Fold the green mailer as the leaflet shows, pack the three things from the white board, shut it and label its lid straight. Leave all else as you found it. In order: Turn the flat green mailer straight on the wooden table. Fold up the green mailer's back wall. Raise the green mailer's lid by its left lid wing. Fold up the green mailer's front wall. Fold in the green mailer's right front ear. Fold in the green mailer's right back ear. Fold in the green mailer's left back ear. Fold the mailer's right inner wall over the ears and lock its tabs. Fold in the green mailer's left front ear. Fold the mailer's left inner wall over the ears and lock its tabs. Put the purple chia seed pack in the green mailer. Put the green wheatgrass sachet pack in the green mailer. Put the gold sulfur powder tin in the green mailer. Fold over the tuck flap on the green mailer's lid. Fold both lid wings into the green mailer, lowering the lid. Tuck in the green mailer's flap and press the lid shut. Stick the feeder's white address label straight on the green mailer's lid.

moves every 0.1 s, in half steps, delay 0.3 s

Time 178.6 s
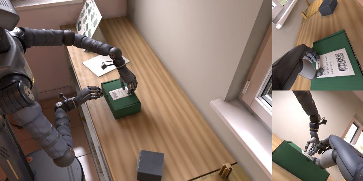C543 R457754510580547537538412528017t515531624i521562625m504563625r487563621l473565609e430749407 L495758526501600500431501572029t515473623i521427625m504431624r488428622l472426609e409707579

L479482492
L457490482
L458504484t500501500e479498521
L478516490
L494524496
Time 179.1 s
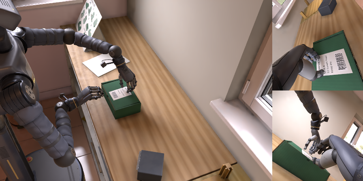C543 R458754511580547537538412529017t515531624i521562625m504563625r487563621l473565609e430749407 L493755526499600501431498572038t515479624i521426626m504427625r488426622l472424609e408705581

L497530497
L499522498
L496522502
L496512502m500497501
L496500502502500504500i501497501
